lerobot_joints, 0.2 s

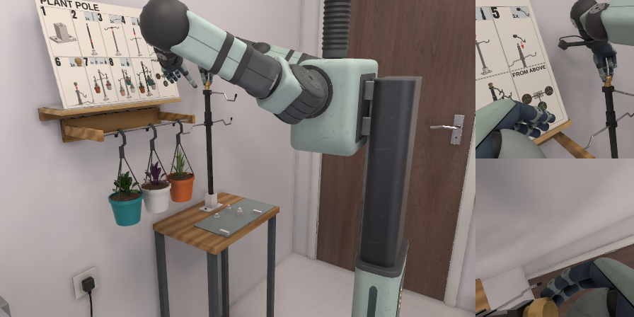R joints 113 -13 -35 17 29 -97 44, 642 -244 1268, -11 3 -99, 23 -97 -6, 23, tips 13 20 104, 20 55 105, 6 57 106, -8 37 47. L joints 136 54 61 116 21 -10 -18, 495 65 1288, -4 -70 -72, -92 30 -24, 81, tips 13 10 103, 18 -89 104, 3 -89 105, -11 -90 102. Torso joints 840. Base. Camera -215 917 1333, 50 -82 -26, -85 -52 -1
{"right_j1.pos": 112.7, "right_j2.pos": -12.8, "right_j3.pos": -35.5, "right_j4.pos": 16.5, "right_j5.pos": 29.4, "right_j6.pos": -97.3, "right_j7.pos": 43.5, "right_grip.pos": 28, "right_thumb_x.pos": 12.6, "right_thumb_y.pos": 20.4, "right_thumb_z.pos": 104.1, "right_index_x.pos": 20.3, "right_index_y.pos": 54.8, "right_index_z.pos": 105.4, "right_middle_x.pos": 5.5, "right_middle_y.pos": 56.6, "right_middle_z.pos": 105.6, "right_ring_x.pos": -8.2, "right_ring_y.pos": 36.6, "right_ring_z.pos": 47.0, "left_j1.pos": 136.3, "left_j2.pos": 54.2, "left_j3.pos": 61.1, "left_j4.pos": 116.1, "left_j5.pos": 21.4, "left_j6.pos": -10.1, "left_j7.pos": -18.3, "left_grip.pos": 100, "left_thumb_x.pos": 12.6, "left_thumb_y.pos": 10.3, "left_thumb_z.pos": 103.3, "left_index_x.pos": 17.8, "left_index_y.pos": -89.0, "left_index_z.pos": 104.3, "left_middle_x.pos": 3.3, "left_middle_y.pos": -89.5, "left_middle_z.pos": 105.3, "left_ring_x.pos": -10.6, "left_ring_y.pos": -90.1, "left_ring_z.pos": 102.1, "t1.pos": 839.5, "forward.pos": 0.0, "left.pos": 0.0, "turn_left.pos": 0.0}

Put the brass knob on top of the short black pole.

{"right_j1.pos": 113.0, "right_j2.pos": -13.2, "right_j3.pos": -35.3, "right_j4.pos": 17.7, "right_j5.pos": 31.5, "right_j6.pos": -96.7, "right_j7.pos": 41.5, "right_grip.pos": 10, "right_thumb_x.pos": 14.8, "right_thumb_y.pos": 39.3, "right_thumb_z.pos": 99.2, "right_index_x.pos": 18.9, "right_index_y.pos": 44.4, "right_index_z.pos": 102.4, "right_middle_x.pos": 4.9, "right_middle_y.pos": 48.1, "right_middle_z.pos": 102.1, "right_ring_x.pos": -8.2, "right_ring_y.pos": 36.6, "right_ring_z.pos": 47.0, "left_j1.pos": 136.3, "left_j2.pos": 54.1, "left_j3.pos": 61.1, "left_j4.pos": 116.2, "left_j5.pos": 21.4, "left_j6.pos": -10.1, "left_j7.pos": -18.3, "left_grip.pos": 100, "left_thumb_x.pos": 12.6, "left_thumb_y.pos": 10.3, "left_thumb_z.pos": 103.3, "left_index_x.pos": 17.8, "left_index_y.pos": -89.0, "left_index_z.pos": 104.3, "left_middle_x.pos": 3.3, "left_middle_y.pos": -89.5, "left_middle_z.pos": 105.3, "left_ring_x.pos": -10.6, "left_ring_y.pos": -90.1, "left_ring_z.pos": 102.1, "t1.pos": 839.5, "forward.pos": 0.1, "left.pos": 0.0, "turn_left.pos": 0.0}
